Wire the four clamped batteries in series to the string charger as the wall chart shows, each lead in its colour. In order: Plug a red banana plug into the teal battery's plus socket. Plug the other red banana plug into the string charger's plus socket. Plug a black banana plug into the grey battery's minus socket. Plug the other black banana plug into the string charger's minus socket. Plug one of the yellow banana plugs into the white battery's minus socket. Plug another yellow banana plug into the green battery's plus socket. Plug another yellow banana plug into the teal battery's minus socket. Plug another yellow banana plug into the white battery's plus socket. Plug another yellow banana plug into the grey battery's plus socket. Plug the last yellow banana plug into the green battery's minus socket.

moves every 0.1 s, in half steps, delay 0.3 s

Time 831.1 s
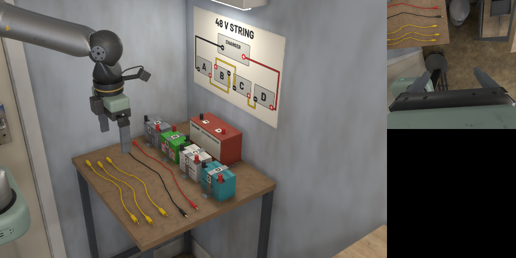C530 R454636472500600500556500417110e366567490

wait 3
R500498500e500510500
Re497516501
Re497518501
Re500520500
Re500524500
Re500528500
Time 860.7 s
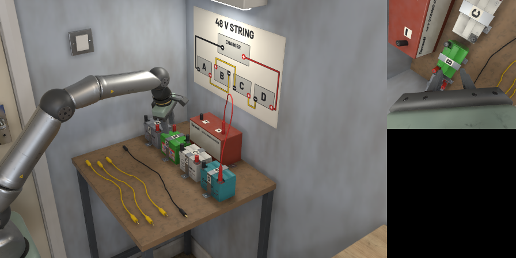C530 R477699601509596526461527412042e404639526

R445514512511516531500
R445516514512516529505
R445516514512518529500
R445516514511518531505
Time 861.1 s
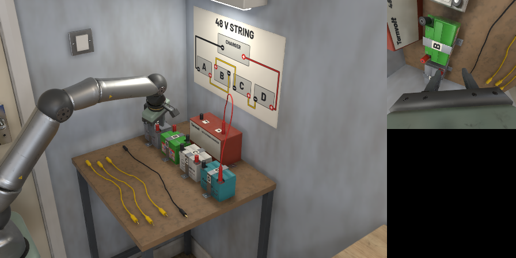C530 R463704605490593536441523422051e403637522

R446516515511518531500
R444516514512518529505
R445516514512518529500
R447514513510516528500
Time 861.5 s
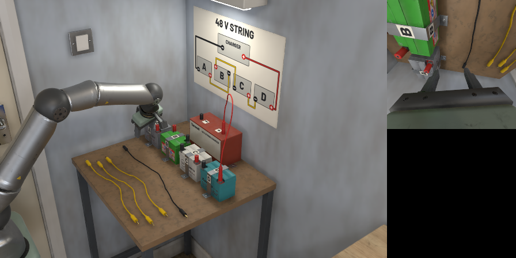C530 R450707608475585547427515434061e402635519

R452514511510512524500
R462510508508510516500
R481506505
hold
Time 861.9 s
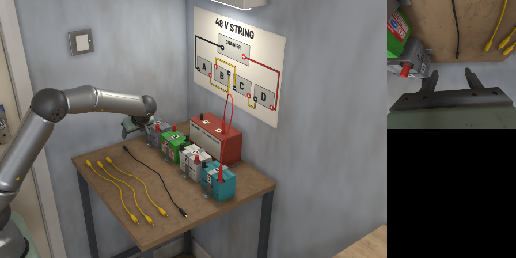C530 R438711611465574557417504445066e401634516

hold
R501500498499500502500
hold
hold
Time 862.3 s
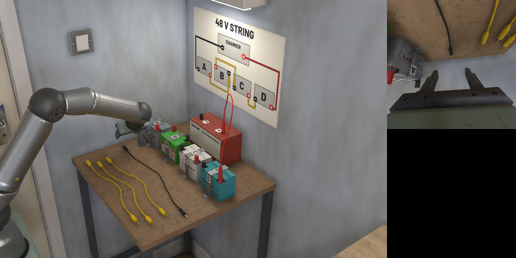C530 R435712612463571561415501448066e401633515

R494516508500498500482
R489534515500498500460
R488548519500500500472
R486554518
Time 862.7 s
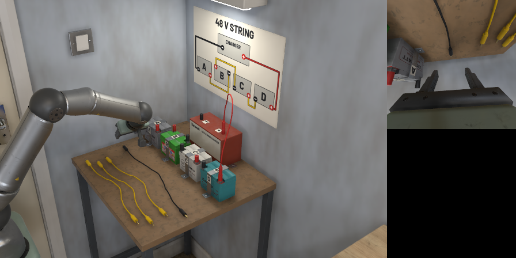C530 R435712612463571560415500448065e401633515

R489554515
R492548510
R498536506
R499526502
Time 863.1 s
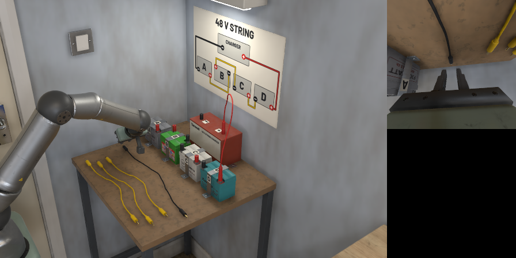C530 R432723617462570560415500447024e405637519

hold
hold
R500502500498498499477
hold
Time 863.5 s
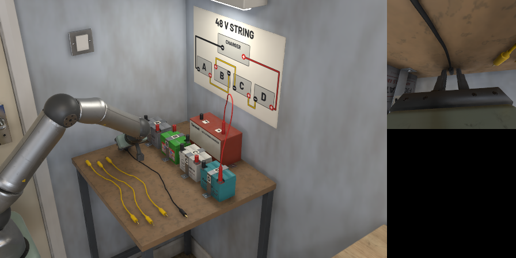C530 R431730618463570560415500447024e408640521

R500502500500500500500
R500502500
hold
hold
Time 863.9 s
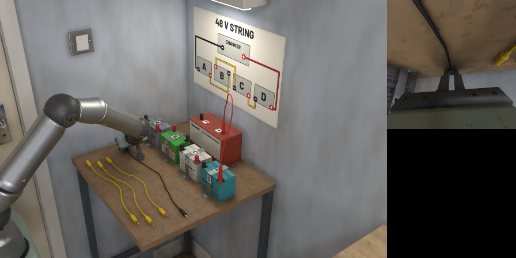C530 R431730617462571560415500447011e408640521

R502486501500496494500
R504470502501490487500
R503466503499484480500
R507474505499480476500
R508476508500476474500
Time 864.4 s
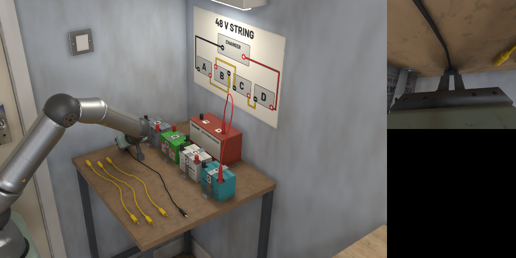C530 R431729617463571560416502446011e407639521

R510476506501476472500
R510478508501476472500
R511478509501476472500
R511478509501478472500
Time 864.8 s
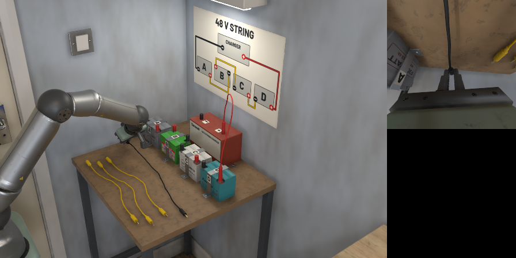C530 R433723618467577554427515434011e403637522

R511476509501478472500
R511476511503476473500
R511480511501476472500
R511480509501478472500
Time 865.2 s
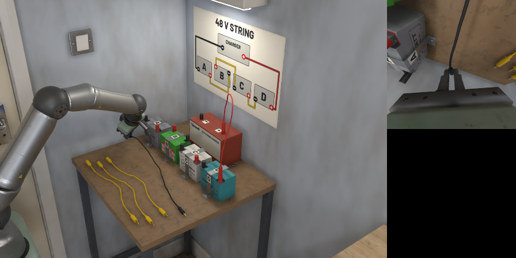C530 R435717620477584549447531421011e399635524

R511478511501478472500
R511478511501476472500
R511480511501476472500
R511482511501478472500
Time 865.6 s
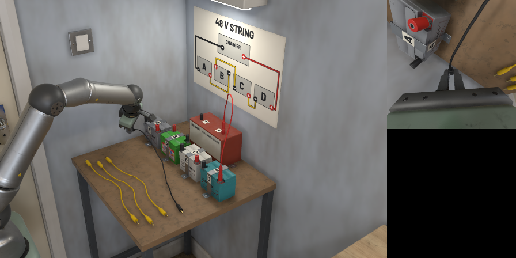C530 R438713623485588546468540414011e397634525

R511482509501478472500
R511480509501476472500
R511480511501476472500
R510482513501478472500
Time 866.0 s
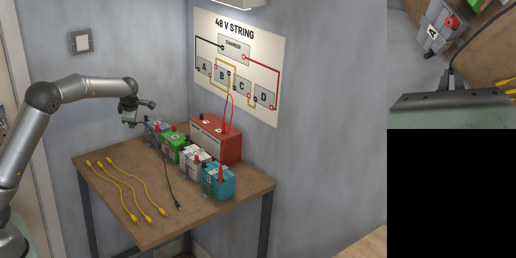C530 R440708625496590544493544411011e394632526

R511482511502478475500
R511482511500476474500
R511482511501476472500
R508484512501476472500
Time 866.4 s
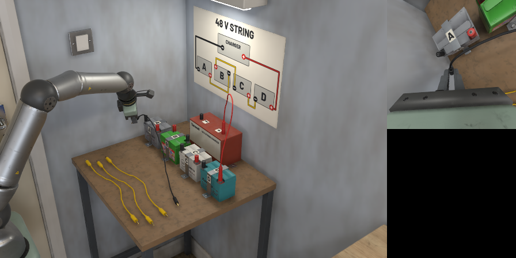C530 R443703628509589545522543412011e391631526

R509484510501478472500
R508486512501478472500
R509486510503476473500e499496491
R511488511503476473500e502498490
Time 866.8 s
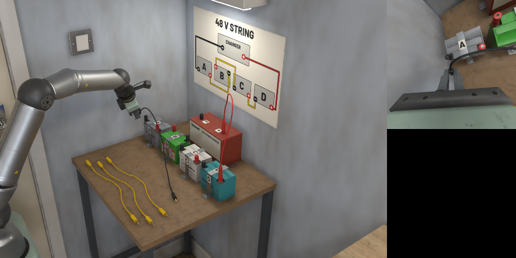C530 R445700630517586547543537418011e390630526

R511488511501478472500
R510490513501478472500
R510492513501476472500
R512496514501476472500
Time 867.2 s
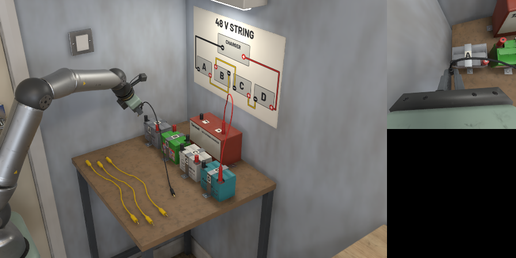C530 R447697632526581552564526428011e389629524

R512498514502478475500
R511504515502482479500
R511510515500488485500
R507508509499494491500
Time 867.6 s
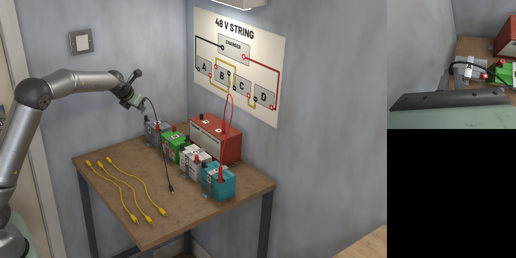C530 R449695635533575558580510441011e389629524

R503502503
hold
hold
hold
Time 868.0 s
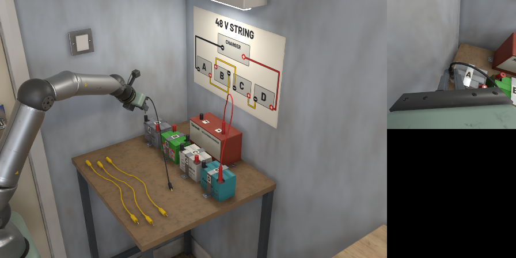C530 R452697638536570561586500450011e390630525

hold
hold
hold
R500504500
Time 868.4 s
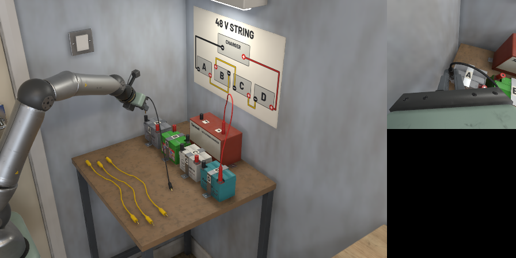C530 R452697638536570561586500450011e390630525

R500508500503500499500
R500510500
R501510498503500499500
R501512498
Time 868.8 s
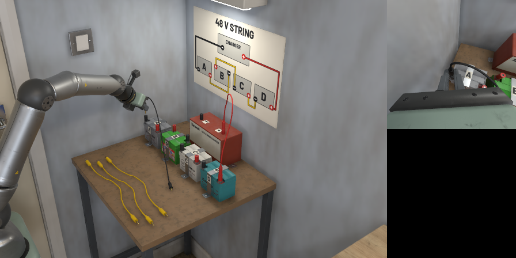C530 R452697638536570562586500450011e390630525

R500510500
R499510502
R500512500
R500514500497498501500
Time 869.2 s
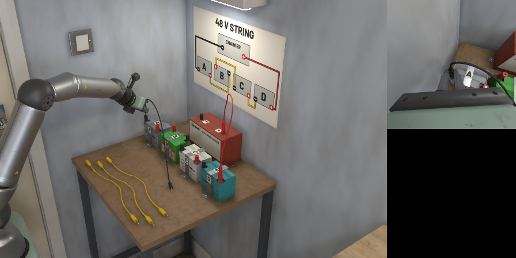C530 R452700638537569563586500450011e390630525

R502516501
R502518501497500501500
R502518501497502501500
R502520501
